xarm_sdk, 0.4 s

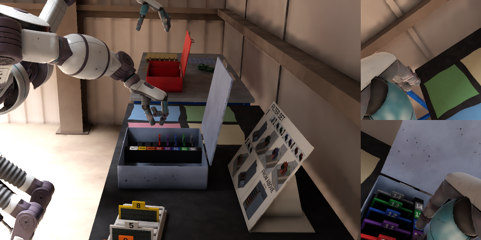R 721 -284 1007, 10 1 -100, 97 -23 9, 2, tips 22 42 154, 24 74 155, 8 54 93. L 686 307 1282, 0 0 -100, -100 0 0, 119, tips 21 13 152, 30 -130 154, 6 -130 154. Base. Camera 745 -1747 1535, 4 94 -34, 100 -3 3
right.set_servo_cartesian([720.6, -284.2, 1007.2, 174.8, -1.8, 77.0])
right.set_gripper_position(14)
right.move_thumb(21.5, 41.9, 153.6)
right.move_index(24.4, 74.4, 155.4)
right.move_middle(8.1, 54.0, 92.8)
left.set_servo_cartesian([685.5, 306.9, 1282.0, -179.9, -0.1, -90.0])
left.set_gripper_position(850)
left.move_thumb(21.4, 13.5, 151.9)
left.move_index(29.9, -129.6, 153.6)
left.move_middle(5.8, -130.1, 154.5)
base.move(0.0, 0.0, 0.0)

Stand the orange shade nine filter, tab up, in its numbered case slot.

right.set_servo_cartesian([712.3, -364.3, 1009.8, 175.1, -1.5, 65.6])
right.set_gripper_position(12)
right.move_thumb(21.5, 42.0, 153.6)
right.move_index(24.4, 74.6, 155.5)
right.move_middle(8.1, 54.0, 93.0)
left.set_servo_cartesian([686.1, 306.6, 1281.7, -180.0, -0.1, -90.0])
base.move(-0.1, 0.0, 0.0)
